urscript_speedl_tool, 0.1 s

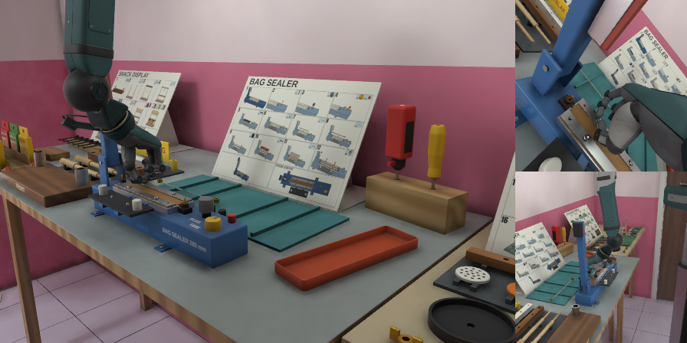R -231 267 887, 6 100 1, 56 -4 83, 0, tips 13 38 106, 24 55 108, 7 45 69. Base. Camera 1138, 0 26 96, 100 1 0

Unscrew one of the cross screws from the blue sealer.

speedl(in_tool([0.000, 0.000, 0.000, 0.00, 0.00, 0.00]), a=5)
rq_move(255)
set_thumb([-0.027, -0.045, 0.011])
set_index([0.021, 0.044, 0.014])
set_middle([0.000, 0.000, 0.000])
set_base([0.000, 0.000, 0.00])
